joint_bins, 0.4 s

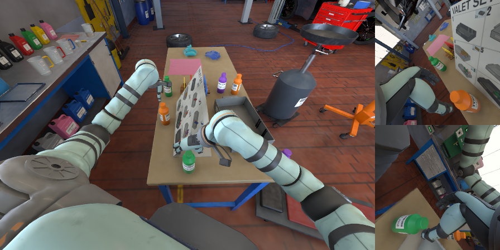R joints 54 9 -54 103 87 -90 -6, 316 144 1047, 23 10 -97, -40 92 0, 61, tips 13 3 104, 18 76 105, 3 76 105. L joints 32 44 -6 93 58 -106 71, 544 408 1054, 0 0 -100, -90 -45 0, 57, tips 13 -5 105, 18 -74 105, 4 -75 105. Torso joints 371. Base. Head 25 48. Camera 76 36 1499, 59 28 -76, 42 -91 -1

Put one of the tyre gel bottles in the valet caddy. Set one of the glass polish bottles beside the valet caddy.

132 127 125 124 129 132 123 191 128 128 128 128 128 128 128 127 128 128 128 128 126 126 131 127 189 128 128 128 128 128 128 128 128 128 128 128 128 128 128 128
